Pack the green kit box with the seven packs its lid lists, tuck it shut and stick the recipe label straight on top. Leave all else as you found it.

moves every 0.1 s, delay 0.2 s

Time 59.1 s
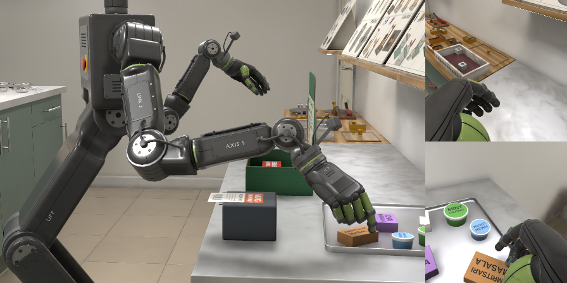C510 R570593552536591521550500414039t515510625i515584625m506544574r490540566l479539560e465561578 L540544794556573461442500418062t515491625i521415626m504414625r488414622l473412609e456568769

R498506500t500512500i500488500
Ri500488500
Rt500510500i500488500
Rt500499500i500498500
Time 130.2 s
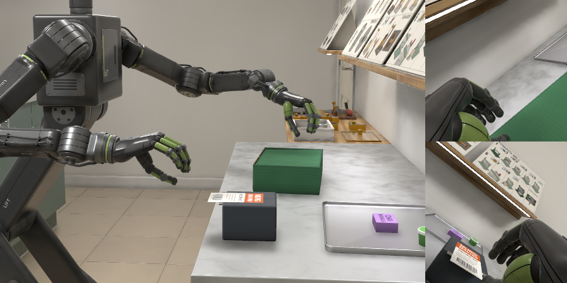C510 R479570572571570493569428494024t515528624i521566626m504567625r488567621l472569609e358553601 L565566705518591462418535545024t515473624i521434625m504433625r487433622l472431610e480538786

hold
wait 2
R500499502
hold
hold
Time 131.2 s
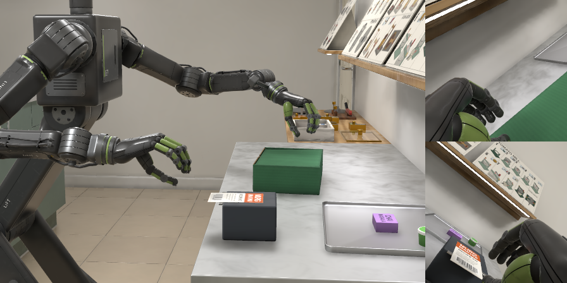C510 R480571572573568492568427494023t515528624i521566626m504566625r488567621l472569609e359556604 L565566705518591462418535545024t515473624i521434625m504433625r487433622l472431610e480538786

R519524506498500484500
R522520505498500486500
R522512502499500491500
R519505500500500496500e522506500
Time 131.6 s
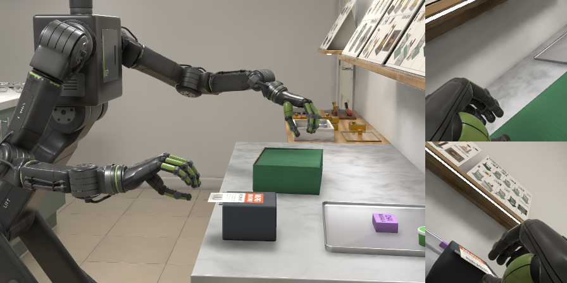C510 R487580574586551491551414496020t515529624i521564626m504565625r488565621l472567609e378577626 L565566706518591462418535545024t515473624i521434625m504433625r487433622l472431610e480538786

R514501499e512502494
R510500499500500500500t500505500i500494500m500495500r500496500l500494500e508501494
R506499500
R503499500i500493500m500495500r500496500l500494500
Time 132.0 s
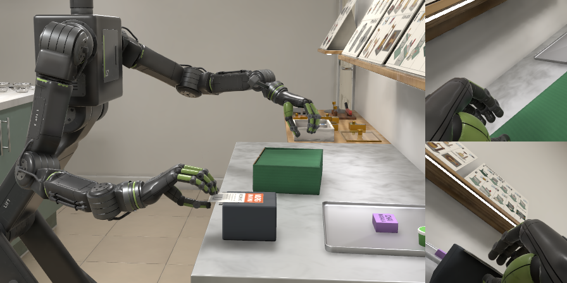C510 R496584574590543491543410497020t515529624i521564626m504565625r488565621l472567609e390581629 L565566705518591462418535545024t515473624i521434625m504433625r487433622l472431610e480538786

Rt500504500i500493500m500495500r500496500l500494500
Rt500504500i500493500m500495500r500496500l500494500
Rt500504500m500495500r500496500l500494500
Rt500505500i500499499m500495500r500496500l500495500
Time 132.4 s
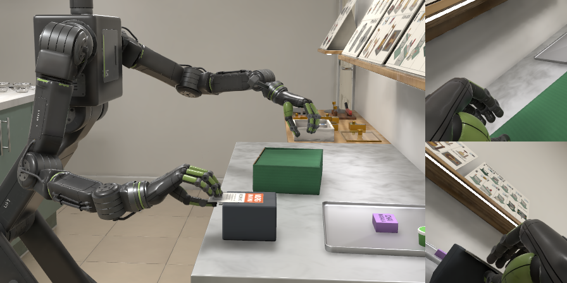C510 R498584574590543491543410497009t515534624i521557626m504559625r488561621l472560610e392581628 L565566706518591462418535545024t515473624i521434625m504433625r487433622l472431610e480538786

Rt500504500m500495500r500496500
Rt500505500m500500499r500496500
R499499500t500502499i500495499m500498499r500492500l501495500
R498492500t501507497i500492498m500496498
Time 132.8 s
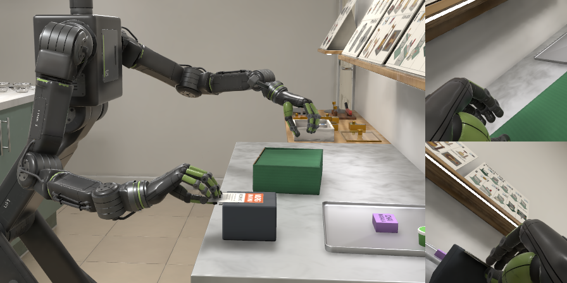C510 R498583574590543491543410497002t515539625i521555626m504555626r488556621l472554610e391581628 L565566706518591462418535545024t515473624i521434625m504433625r487433622l472431610e480538786

R495484501t501511496i499489497m500494498r500499499
R491475501t501513495i499492497r501498499
R486467502r501498499
R481460505r500499500e472489489
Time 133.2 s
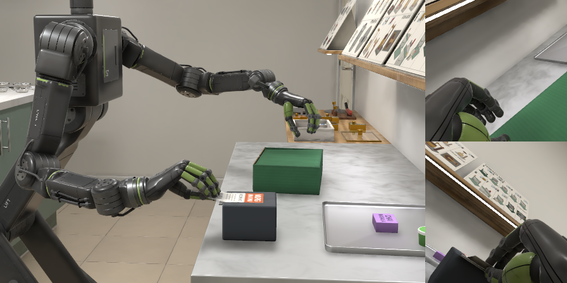C510 R497581574590543491543410497000t515540624i521552625m504552625r487550622l473549610e390581627 L565566705518591462418535545024t515473624i521434625m504433625r487433622l472431610e480538786

R481458509e469487488
R490466519e475489493
R502477530500501499500e484493499
R516488542
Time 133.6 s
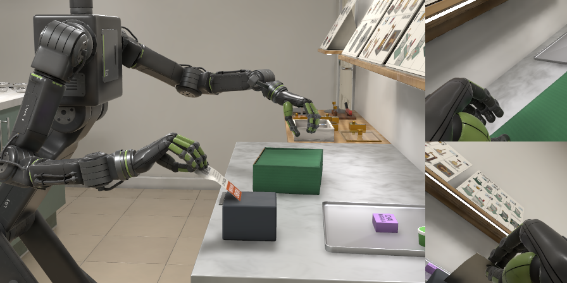C510 R490565576590544491543410497000t515541624i521552625m504552625r488549621l473549610e378576623 L565566706518591462418535545024t515473624i521434625m504433625r487433622l472431610e480538786

R524496551500501500500
R527499553500502500500e500494479
R525498552500501499500e505486456
R525498553500501499500e519490456
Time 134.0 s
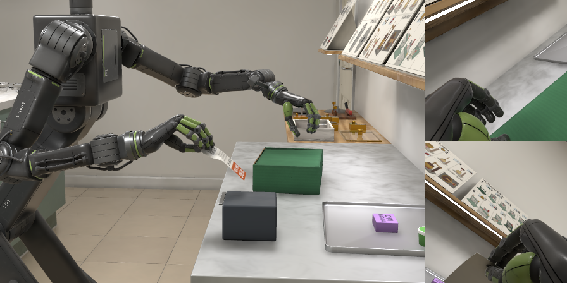C510 R496559593589543489543410496000t515541624i521552625m504552625r488549621l473549610e374574622 L565566706518591462418535545024t515473624i521434625m504433625r487433622l472431610e480538786

R527502554500502501500e534503478
R528502557500502500500
R529501560500502500500
R529499561e544522534 L499499501
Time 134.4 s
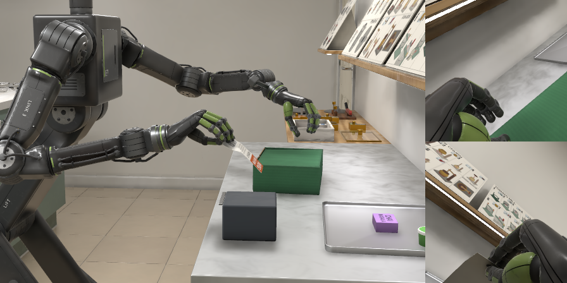C510 R508559616589543487542410495000t515541624i521552625m504552625r488549621l473549610e382572607 L565566705518591462418535545024t515473624i521434625m504433625r487433622l472431610e480538786

R529500560500501500500e542519542
R529500559500501500500e545512535
R529499559500501500500e552504520
R529500558500501500500e558497512
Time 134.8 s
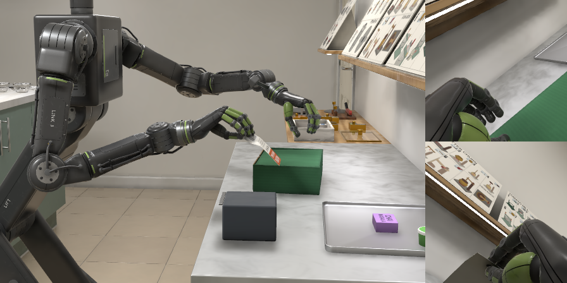C510 R522560641589543484542410494000t515541624i521552625m504552625r488549621l473549610e400581621 L565566706518591462418535545024t515473624i521434625m504433625r487433622l472431610e480538786

R529500558500501500500e561491513
R528500556500501500500m500496498e554489525
R527500555500501501500e542490539
R522504547501501501500e530491539
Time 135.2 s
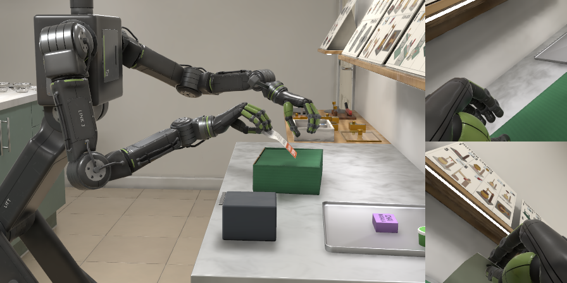C510 R535560667589542482542409493000t515541624i521552625m504552625r488549621l473549610e425580629 L565566706518591462418535545024t515473624i521434625m504433625r487433622l472431610e480538786

R515509535e525490524
R506517520500500500500e519491505
R498522507e511494494
R492524500e502499493
